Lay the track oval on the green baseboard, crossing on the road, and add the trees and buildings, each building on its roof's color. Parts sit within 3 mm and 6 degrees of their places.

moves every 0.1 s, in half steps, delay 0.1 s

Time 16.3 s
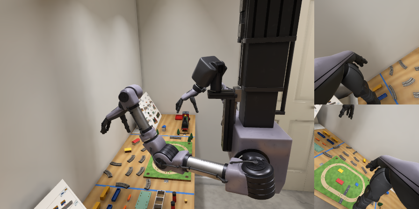C518 R541607535500600500402500518096t515488623i526605624m505606625r484606622l460602603e618599576 L445606474500600500598500482096t515512623i526395624m505394625r484394622l460398603e504621431

hold
R500498500e500498500 L500498500
R500492500e500492500 L500492500e500492500
R500482500e500482500 L500482500e500482500
R500474500e500474500 L500474500e500474500
R500468500e498468501 L500468500e500468500
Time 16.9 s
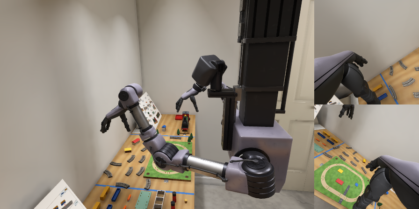C518 R541605535500600500402499518096t515488623i526605624m505606625r484606622l460602603e618597576 L445604474500600500598500482096t515512623i526395624m505394625r484394622l460398603e504618431

R500460500e507454497 L500460500e500460500
R498452500e521436490 L500452500e499452498
R500448500e524428485 L500448500e499448498
R500454500e510446494 L500454500e498454500
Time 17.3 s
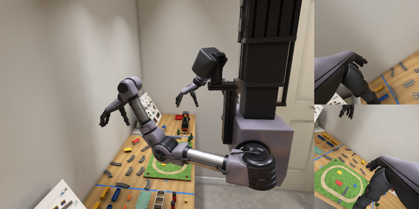C518 R541596535500600500402500518096t515488623i526605624m505606625r484606622l460602603e620587575 L445595474500600500598500482096t515512623i526395624m505394625r484394622l460398603e504610431

R498460500e498462501 L500460500e500460500
R498462500e495464503 L500462500e500462500
R500458500e500458500 L500460500e500460500
R500458500e502456499 L500460500e500458500
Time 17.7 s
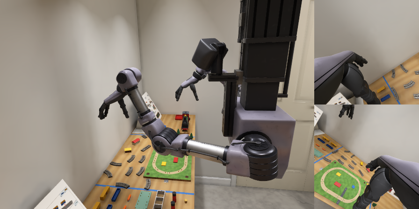C518 R541586535500600500402500518096t515488623i526605624m505606625r484606622l460602603e622576574 L445585474500600500598500482096t515512623i526395624m505394625r484394622l460398603e504600430

R500460500e498460501 L500460500e500460500
R500460500e500460500 L500460500e500458500
R500460500e500460500 L500460500e500460500
R500460500e498462501 L500460500e500460500
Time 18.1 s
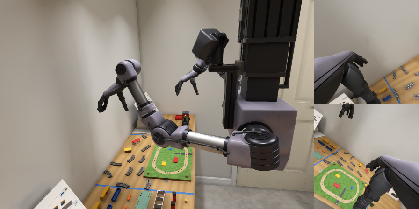C518 R541577535500600500402500518096t515488623i526605624m505606625r484606622l460602603e622567574 L445577474500600500598500482096t515512623i526395624m505394625r484394622l460398603e504591430

R500458500e500458500 L500458500e500458500
R500458500e502458499 L500458500e500458500
R500462500e500462500 L500462500e500462500
R500462500e498464501 L500462500e500462500
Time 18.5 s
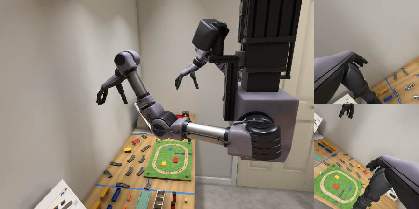C518 R541568535500600500402500518096t515488623i526605624m505606625r484606622l460602603e622558574 L445568474500600500598500482096t515512623i526395624m505394625r484394622l460398603e504582430

R500464500e495466503 L500464500e500464500
R500460498e502458499 L500460500e500460500
R500460500e500460500 L500460500e500460500
R500460500e500460500 L500460500e500460500
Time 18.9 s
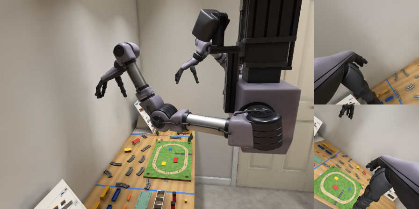C518 R541560535499600500402499518096t515488623i526605624m505606625r484606622l460602603e622549574 L445559474500600500598500482096t515512623i526395624m505394625r484394622l460398603e504574430

R500458500e500460500 L500460500e500460500
R500460500e500460500 L500460500e500460500
R500462500e495464503 L500462500e500462500
R500460500e498462501 L500460500e500460500
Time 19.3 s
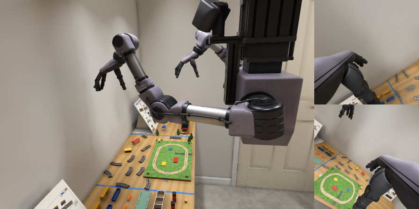C518 R541551535500600500402499518096t515488623i526605624m505606625r484606622l460602603e622541574 L445550474500600500598500482096t515512623i526395624m505394625r484394622l460398603e504565430

R500462500e498462501 L500462500e500462500
R500462500e500460500 L500460500e500460500
R500460500e500458500 L500460500e500458500
R500460500e498462501 L500460500e500460500
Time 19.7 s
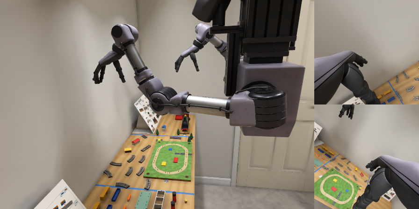C518 R541543535500600500402500518096t515488623i526605624m505606625r484606622l460602603e621533574 L445542474500600500598500482096t515512623i526395624m505394625r484394622l460398603e504556430

R500466500e488474507 L500466500e502466500
R500474500e472494514 L500474500e501474502
R500482500e479498512 L500482500e501482502
R500490500e493494503 L500490500
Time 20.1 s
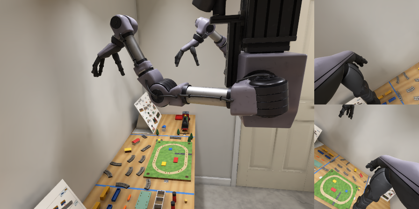C518 R541535535500600500402500518096t515488623i526605624m505606625r484606622l460602603e618527576 L445534474500600500598500482096t515512623i526395624m505394625r484394622l460398603e504549431

Re502494499
hold
hold
hold
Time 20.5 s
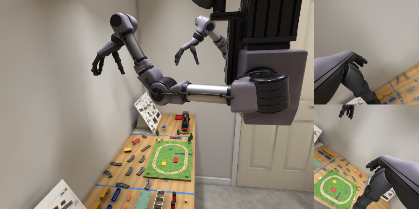C518 R541534535500600500402499518096t515488623i526605624m505606625r484606622l460602603e617527577 L445533474500600500598500482096t515512623i526395624m505394625r484394622l460398603e504548431

Rm500498500
Rm500481499r501490501l500498501
Rm500456485r504458494l505476507
R500500500m500446462r505437467l511447495
Ri500499500m500461457r503451447l512441467
